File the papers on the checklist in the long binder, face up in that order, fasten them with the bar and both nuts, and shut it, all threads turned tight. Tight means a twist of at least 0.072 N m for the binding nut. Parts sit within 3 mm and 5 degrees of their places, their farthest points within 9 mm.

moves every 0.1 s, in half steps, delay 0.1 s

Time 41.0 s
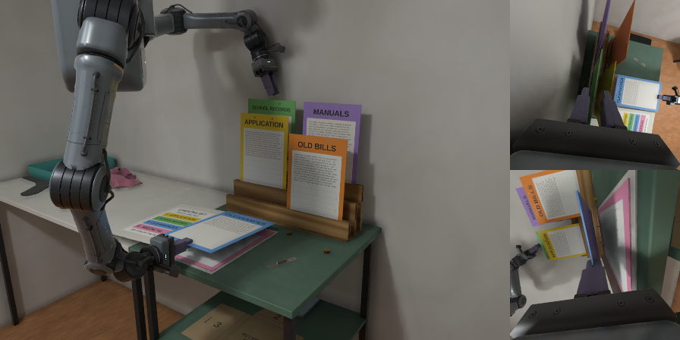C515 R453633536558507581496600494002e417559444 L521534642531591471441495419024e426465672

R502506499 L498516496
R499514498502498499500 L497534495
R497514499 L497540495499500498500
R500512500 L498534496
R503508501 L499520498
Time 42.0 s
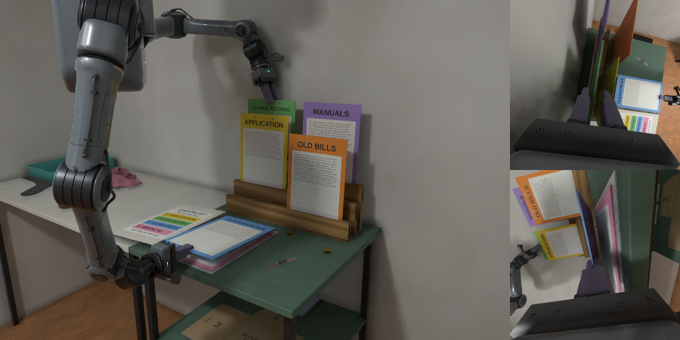C515 R453639535558507582496600495002e416560448 L521542641532590471441495419024e426468673

R499512503
R500508500
R500502500
hold
L500500500500500500476
hold
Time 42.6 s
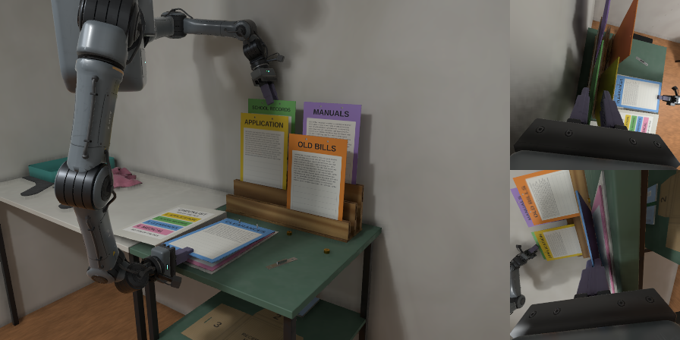C515 R453641535558507581496600495002e415561452 L521542641532590471441495419024e426468673

hold
hold
hold
hold
hold
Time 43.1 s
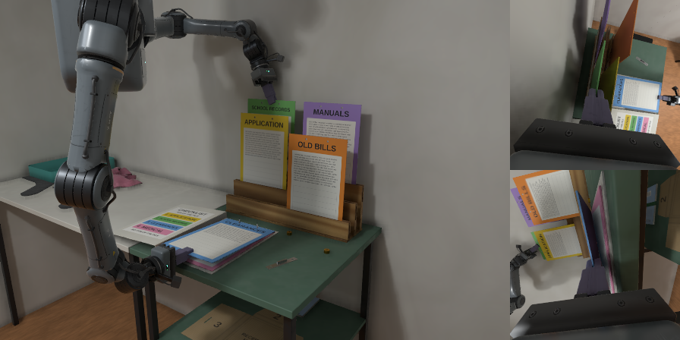C515 R453641535558507581496600495002e415561452 L521542641532590471441495419002e426468673

hold
R500498500502500499510 L499478498
L499454498502500499500
L499432498
L498418496e496470496
L498410496502500499500e496464493
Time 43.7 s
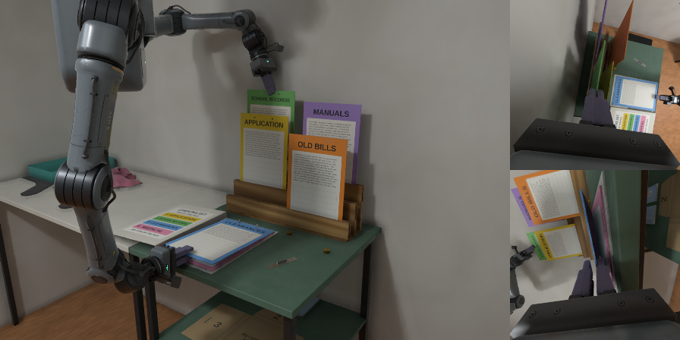C515 R453641535558506582496600495012e415561452 L520531641532591472441496419002e425465673

L499410498
L499406498
R499500498 L498400496502500499500e500452487
R495500494 L498394496e496434479
R488500486 L498394496e495426473
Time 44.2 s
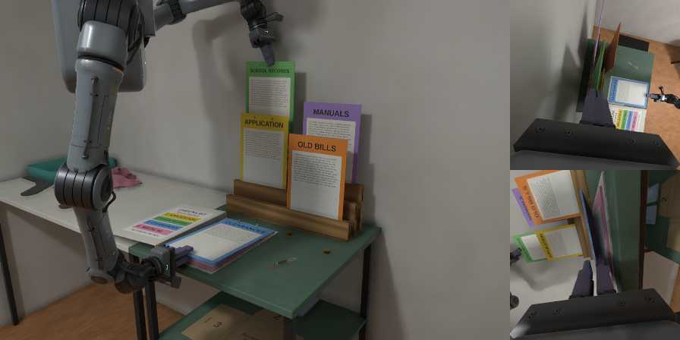C515 R453641535558506582496600495012e415561452 L520504640533591474441498419002e425455670

R483500475 L499392498501500497500e495428469
R480500470 L499392498e498430465
R479500468 L498394496e502430459
R480498470502500499500 L500394496e502428452
R488486472504500496500 L494398488e501430448
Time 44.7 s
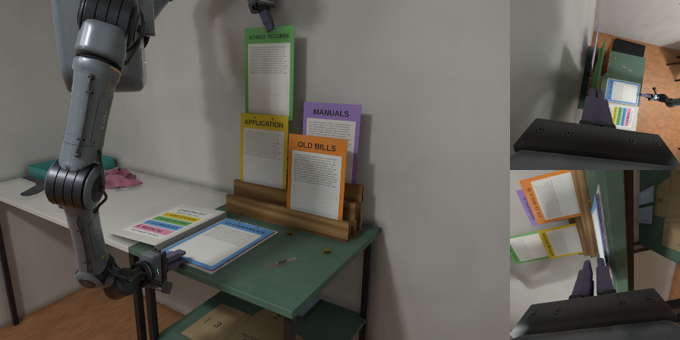C515 R447641527558505582497600496012e412560449 L519471639533590474441498419002e424431658

R495470478510500493520 L487410475500500500500e495440451
R507458483515500490500 L472458445496500504500e484474481
R512450487516500487500 L458504418490500507500e477510516
R512446489516500487500 L452524405488500508500e475526531
R513446487519502488500 L451532404488500508500e481530530
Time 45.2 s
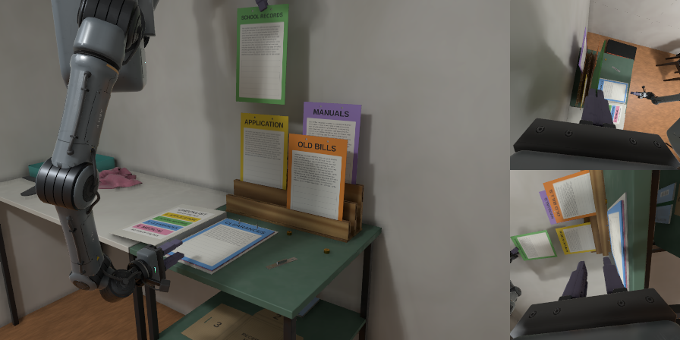C515 R448631523557492581505600507032e410558445 L512461624530590470442492419002e421424654

R516446487521502487500 L457540405485500510500e492536529
R514444488520500486500 L463550409482502514500e503540528
R515444486518500486500 L477566420477502516500e514546529
R513446487518500486500 L492582430473500518500e524554530
R513446487518500486500 L500590437472500521500e528558528
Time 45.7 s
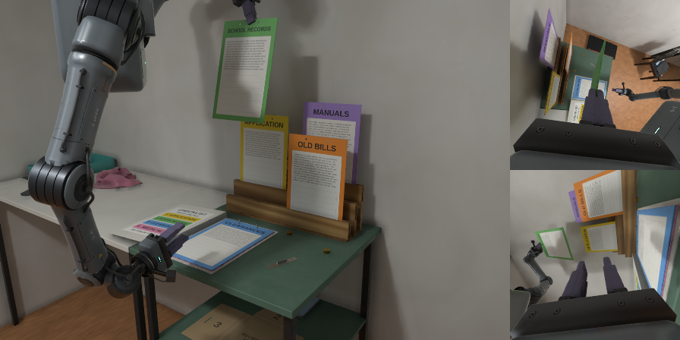C515 R452615519556471578517596524032e409557442 L502476600519587455444472422002e420434661

R514446488518500486500 L503594445472500521500e530556523
R513446487519500488500 L502596447473500518500e528556520
R512446487519502488500 L502594450475500517500
R512448485518502486500 L502594450475500517500
R513450487518500486500 L501596448477500516500
